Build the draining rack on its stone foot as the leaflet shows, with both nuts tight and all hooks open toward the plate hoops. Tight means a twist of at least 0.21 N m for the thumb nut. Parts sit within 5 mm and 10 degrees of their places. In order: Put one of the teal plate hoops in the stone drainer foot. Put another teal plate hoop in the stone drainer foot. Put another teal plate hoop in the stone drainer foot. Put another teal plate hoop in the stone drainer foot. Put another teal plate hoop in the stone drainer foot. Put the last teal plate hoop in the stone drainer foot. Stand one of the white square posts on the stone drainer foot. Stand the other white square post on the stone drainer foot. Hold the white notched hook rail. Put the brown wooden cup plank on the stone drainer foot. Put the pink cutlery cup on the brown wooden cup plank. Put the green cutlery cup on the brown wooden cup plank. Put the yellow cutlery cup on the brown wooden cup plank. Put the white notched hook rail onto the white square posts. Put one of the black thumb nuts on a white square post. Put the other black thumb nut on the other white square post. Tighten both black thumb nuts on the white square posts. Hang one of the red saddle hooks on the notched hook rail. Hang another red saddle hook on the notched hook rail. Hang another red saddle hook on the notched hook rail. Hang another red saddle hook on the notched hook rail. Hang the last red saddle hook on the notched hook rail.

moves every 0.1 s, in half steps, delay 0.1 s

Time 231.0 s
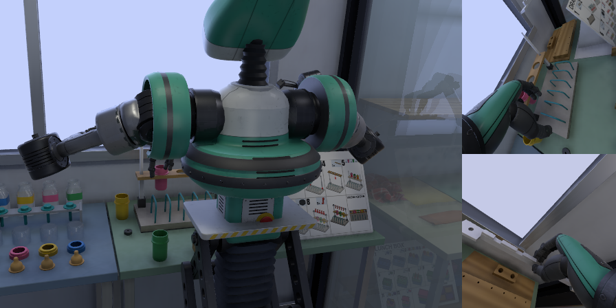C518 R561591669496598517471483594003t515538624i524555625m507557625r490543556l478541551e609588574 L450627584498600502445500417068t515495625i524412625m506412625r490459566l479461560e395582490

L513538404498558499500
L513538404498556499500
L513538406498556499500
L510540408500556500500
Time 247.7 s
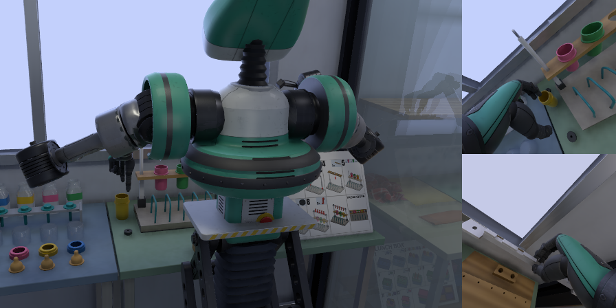C518 R561591668496598517471483594003t515538624i523555625m506556624r490543556l478541551e609588574 L418640595499600500533500405068t515495624i524412625m506411625r490460566l479461559e398589492

L470530575
L481534561499500502500
L490538537
L496538515
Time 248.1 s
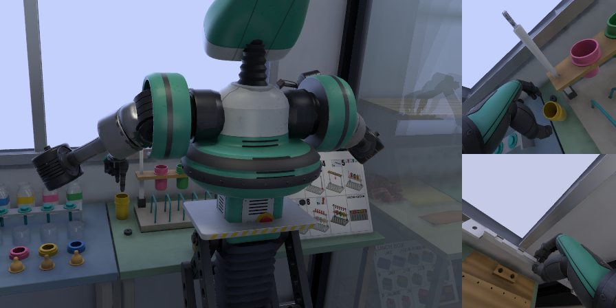C518 R561591669496598517471483594003t515538624i523555625m506556624r490543556l478541551e609588574 L413646608499600499533499405068t515495624i524412625m506411625r490460566l479461559e402594500

L501530502
L502518499
L502508501
hold
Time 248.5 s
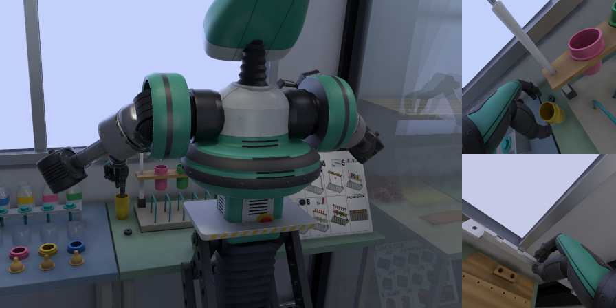C518 R561591669496598517471483594003t515538624i523555625m506556624r490543556l478541551e609588574 L412651609498600499533500405068t515495624i524412625m506411625r490460566l479461559e404596502

L500500500
hold
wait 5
L501504498
L501510498501498498500t500497500i500502500m500503500
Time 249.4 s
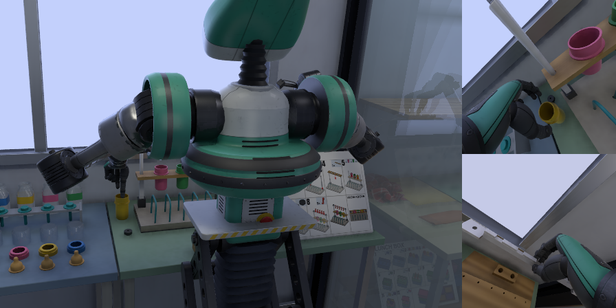C518 R561591669496598517471483594003t515538624i523555625m506556624r490543556l478541551e609588574 L412652609498600499533500405068t515495624i524412625m506411625r490460566l479461559e404596502

L501518498502498499500t500495500i500503500m500502500
L501522498t500498500i500502500m500502500
Rt502520492i499489496m500493497 L502526499
L500524500
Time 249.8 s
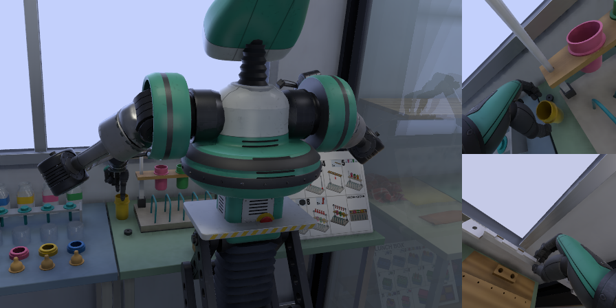C518 R561591669496598517471483594003t515538624i523555625m506556624r490543556l478541551e609588574 L412656608499600500533501406063t515492624i524414625m506414625r490460566l479461559e405598502

L500516500
L500508500
hold
hold
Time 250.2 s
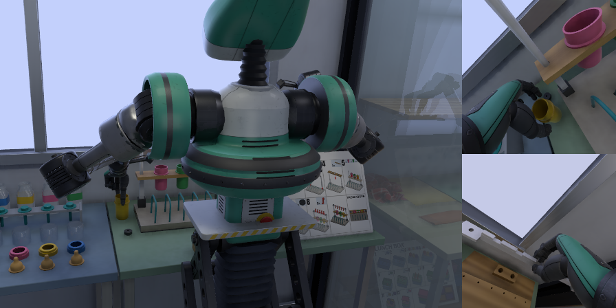C518 R561591669496598517471483594003t515538624i524555625m506557625r490543556l478541551e609588574 L412659609499600500533501406063t515492624i524414625m506414625r490460566l479461559e406599502

Lt500497500i500503500m500503500
Lt500495500i500505500m500505500
Li500505500m500505500
Lt500496500i500505500m500505500
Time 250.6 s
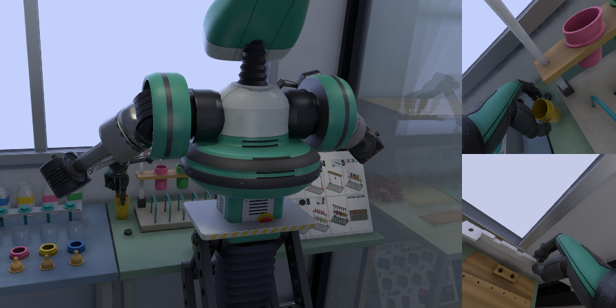C518 R561591669496598517471483594003t515538624i524555625m506557625r490543556l478541551e609588574 L412659609499600500533501406055t516488624i524419625m506418625r490460566l479461559e406599502

Lt499496500i500505500m500505500
Lt499496500i500505500m500505500
Lt500496500i500505500m500505500
Lt500496500i500505500m500505500
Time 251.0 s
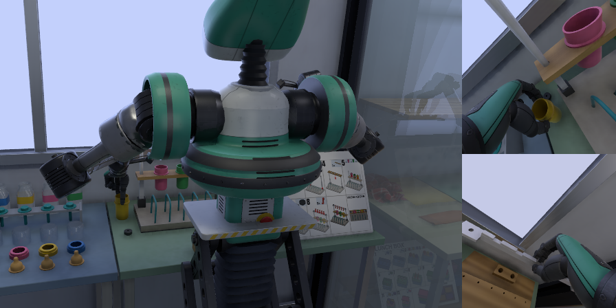C518 R561591669496598517471483594003t515538624i524555625m506557625r490543556l478541551e609588574 L412659609499600500533501406044t515484624i524425625m506425625r490460566l479461559e406599502

Lt500496500i500505500m500505500
Lt500501500i500499500m500505500
Lt501492499i500503499m500502499r500500499
Lt501483497i499507499m500505498r500500497l500500498
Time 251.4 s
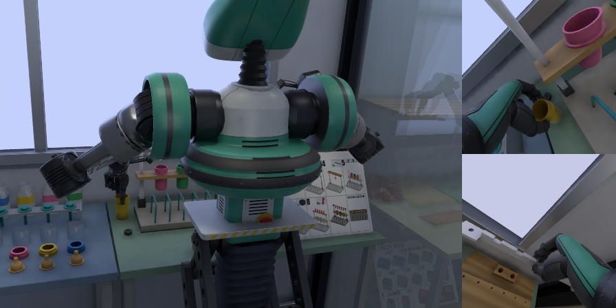C518 R561591669496598517471483594003t515538624i524555625m506557625r490543556l478541551e609588574 L412659609499600500533501406042t515484625i524426625m506428626r490460566l479461559e406599502

Lt502476495i499511498m500508497
Lm500509497r500500497l501500497
Lt501485497i499509498m500508498r500500497
Lr500500497l501499497
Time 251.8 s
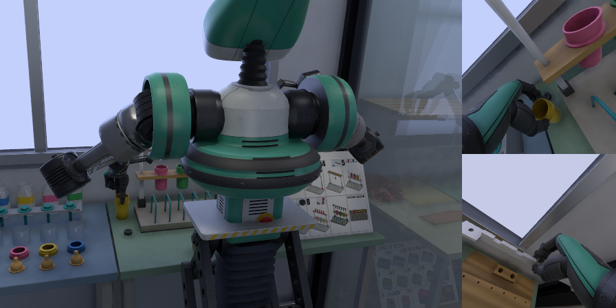C518 R561591669496598517471483594003t515538624i524555625m506557625r490543556l478541551e609588574 L412659609499600500533501406039t515481624i524426625m507427625r490460562l479461557e406599502

Lr500500497
Lr500500497l500500498
Rt504520492i497488495 L500496500l500500498
L500490500
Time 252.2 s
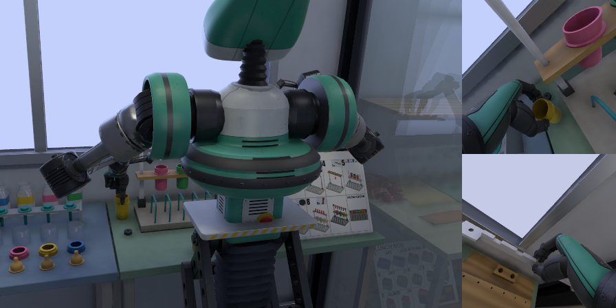C518 R561591669496598517471483594003t515538624i524555625m506557625r490543556l478541551e609588574 L412659609499600500533501406039t515482624i524427625m507428625r491460559l479461554e406599502

L500478500r499499498l500499498
L501470498
L501462498
L500458500r500498499l500499499
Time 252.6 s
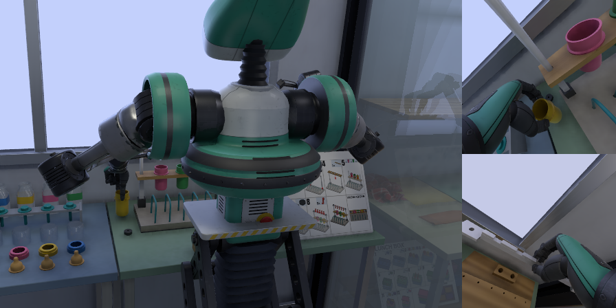C518 R561591669496598517471483594003t515538624i524555625m506556625r490543556l478541551e609588574 L413653608499600501533501406039t515482624i524427625m507428625r490460557l479460552e405597501

L498464499e489482501
L500478500
L500488500
hold
